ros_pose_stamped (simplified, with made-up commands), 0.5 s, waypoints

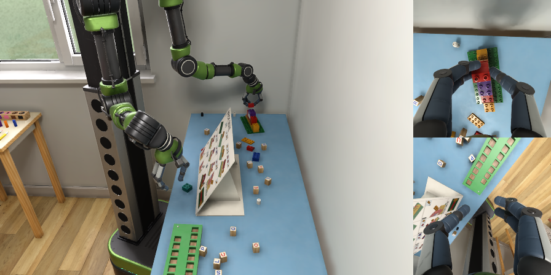R 374 -365 1017, 1 0 -100, -50 -87 0, 43, tips 0 -31 145, 12 30 147, -12 30 147. L 335 583 854, -20 25 -95, 94 31 -12, 19, tips 0 20 145, 12 -11 144, -12 -22 147. Base. Camera 841 -1066 1693, -37 77 -53, 91 42 -3
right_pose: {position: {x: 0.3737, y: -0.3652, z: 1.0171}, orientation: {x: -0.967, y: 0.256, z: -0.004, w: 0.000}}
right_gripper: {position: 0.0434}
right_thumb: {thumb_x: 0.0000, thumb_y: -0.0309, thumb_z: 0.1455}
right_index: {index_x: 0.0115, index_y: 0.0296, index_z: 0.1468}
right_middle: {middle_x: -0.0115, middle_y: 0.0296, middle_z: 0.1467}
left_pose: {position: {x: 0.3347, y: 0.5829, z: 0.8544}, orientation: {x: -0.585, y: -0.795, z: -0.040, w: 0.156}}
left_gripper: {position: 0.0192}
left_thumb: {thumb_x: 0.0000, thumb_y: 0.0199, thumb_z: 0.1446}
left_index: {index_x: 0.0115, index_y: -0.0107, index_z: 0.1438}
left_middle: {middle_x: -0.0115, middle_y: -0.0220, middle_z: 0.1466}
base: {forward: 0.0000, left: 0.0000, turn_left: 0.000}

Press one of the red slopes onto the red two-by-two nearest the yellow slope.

right_pose: {position: {x: 0.3731, y: -0.3645, z: 1.0164}, orientation: {x: -0.967, y: 0.254, z: -0.003, w: 0.000}}
right_gripper: {position: 0.0443}
right_thumb: {thumb_x: 0.0000, thumb_y: -0.0311, thumb_z: 0.1455}
right_index: {index_x: 0.0115, index_y: 0.0305, index_z: 0.1470}
right_middle: {middle_x: -0.0115, middle_y: 0.0305, middle_z: 0.1470}
left_pose: {position: {x: 0.3336, y: 0.5841, z: 0.8370}, orientation: {x: -0.596, y: -0.788, z: -0.041, w: 0.148}}
left_gripper: {position: 0.0048}
left_thumb: {thumb_x: 0.0000, thumb_y: 0.0108, thumb_z: 0.1417}
left_index: {index_x: 0.0115, index_y: -0.0105, index_z: 0.1438}
left_middle: {middle_x: -0.0115, middle_y: -0.0057, middle_z: 0.1410}
base: {forward: 0.0000, left: 0.0001, turn_left: 0.000}
